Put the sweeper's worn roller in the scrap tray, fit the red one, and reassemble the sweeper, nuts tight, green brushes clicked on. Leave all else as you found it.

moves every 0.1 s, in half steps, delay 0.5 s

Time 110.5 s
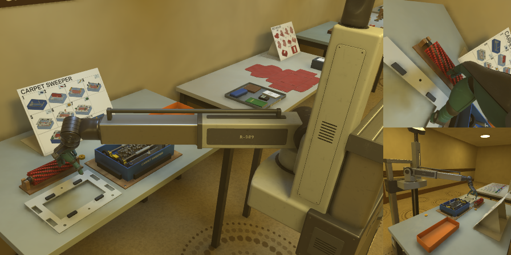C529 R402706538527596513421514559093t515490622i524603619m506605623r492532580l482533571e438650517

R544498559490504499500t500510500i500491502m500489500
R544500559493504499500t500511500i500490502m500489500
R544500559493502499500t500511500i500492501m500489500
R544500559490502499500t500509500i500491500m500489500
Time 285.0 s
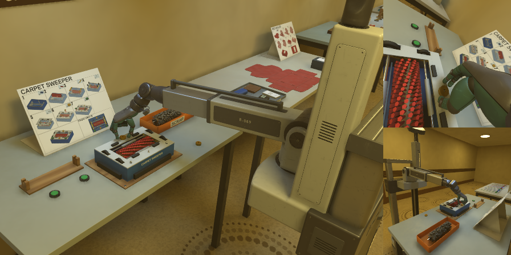C529 R441707601501600501407501463032t515524622i524571623m506571622r491532578l482532570e484654599

Rt502522492i498490498m500491496r500499496l501499496
R502500501500524500500t503531487i498485496m500487494l502499496
R500500500500568500500r500499496l502499496
R500500500500600500500i498484495m499487494r500499496l502500496
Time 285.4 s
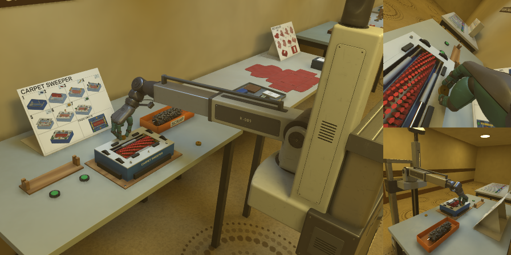C529 R440707601500600500429500429023t515527622i524565623m506565623r491532578l482532570e477655608

R500500500500612500500m499486494r500499496l501499496
R500500500502602501500i497485496r500499496l501499496
R500500500500578503500t505529488r500499496l500499496
R500500500502560501500
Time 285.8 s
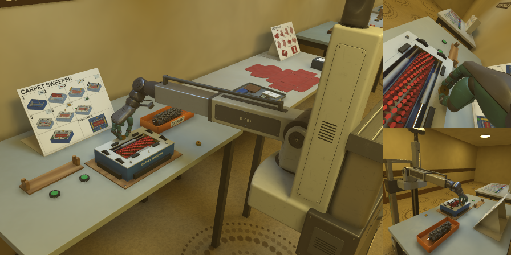C529 R440708601500600500415500447019t515529621i524563623m507564622r491531575l483531566e481655604

R499500502502556501500t507529488r500499496
R499500502500556500500t507526489i497486496m499486494r500500496l500501499
R500500503500556500500t508524491i497488497m499487495r500500496
R500500503500556500500t508522492i497489497m499488495r500500496l500501499
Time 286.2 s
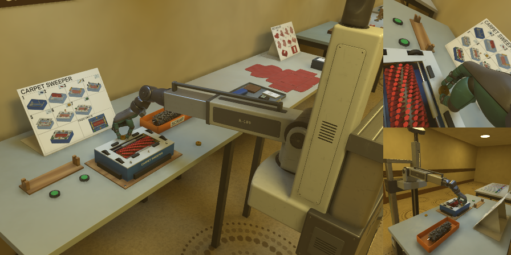C529 R440708601500600499401500515019t513530621i525563623m506564623r492529570l484530560e489655587

R500500503501558498500r500500496
R499500502501550498500t507521492i498489497m500489495
R500500500502532501500l501500500
R502500501502522501500t506523491
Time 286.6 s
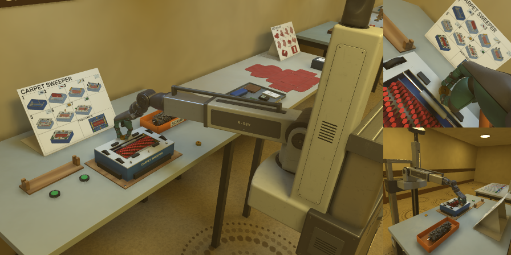C529 R440708601500600499419500558019t513530622i524563623m506564623r492529566l483531557e487654577

R502500501500520500500t507524491i497488497m500488495
R499500502500520500500t507525490
R500500503500520500500i497487497
R502500501500518500500t508525490
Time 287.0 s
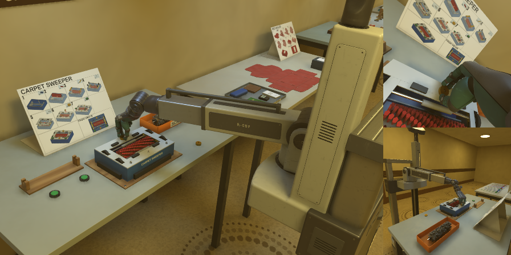C529 R440708601500600500439500579019t514529622i524563623m506564623r492529564l483531556e483655571

R502500501500518500500m499487494
R500500503500498500500t509526490
hold
Rt510526489
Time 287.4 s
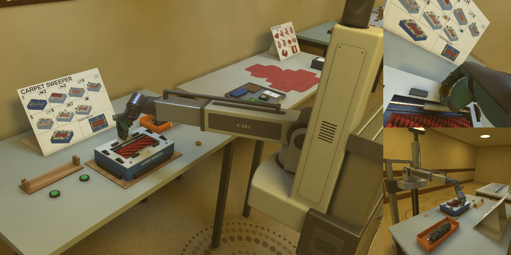C529 R440708601500600500451500587019t513529622i524563623m507564623r492529564l483531556e480655568

hold
hold
Rt508522491i498489497m499489495l500500501
Rt503510497i499495499m500495498r500500499
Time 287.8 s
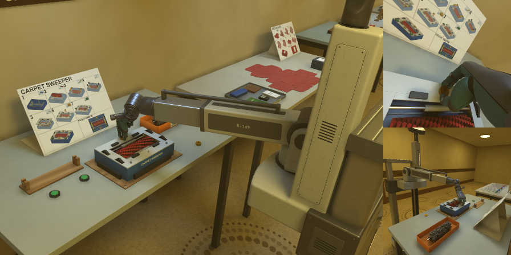C529 R440708601500600500452500588019t514529622i524563623m506564622r492529564l483531556e479655568

Rt500499500i500501500m501500500r500500501l501500500
Rm500501500r499500500l501500500
Rt501500500i500501500m500501500r500500499
Rt501500500i500501500m500501500r500500499
Rt501498500i500502500m500502500
Rt501495500i499507500m500506500r500500503l500500502
Rt501494500i499510499m500507500r500499505l500500509
Rt501497500i500506499m500505500r499501509l500500507
Rl499501509
hold
Rr500501503l500501506
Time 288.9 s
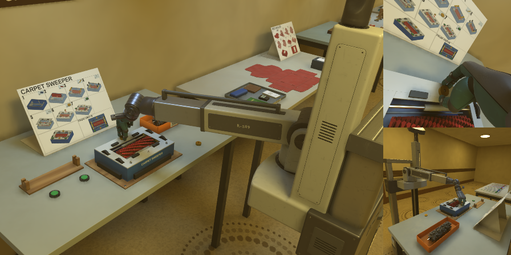C529 R440708601500600500453500588026t514525622i524566623m506567623r492529564l483531556e479655568

R502494501r500501503
R502486501
R502480501r500501501l500501502
R500476503
